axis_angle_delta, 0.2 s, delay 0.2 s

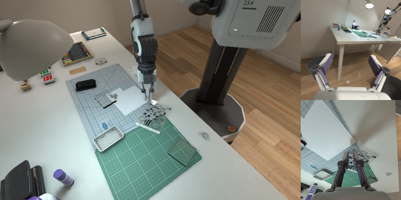R 476 -416 50, 14 3 -99, -30 96 -1, 12. L 637 367 89, 34 -94 -7, -93 -35 14, 96. Camera 934 -298 532, -66 -15 -73, -21 98 -1

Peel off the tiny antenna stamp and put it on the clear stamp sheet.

right position: -0.2 1.6 -2.0; rotation: 0.12 0.13 -0.98 3.7; gripper: 0.9
left position: 0.0 0.0 0.0; rotation: 0.02 -0.95 -0.33 0.1
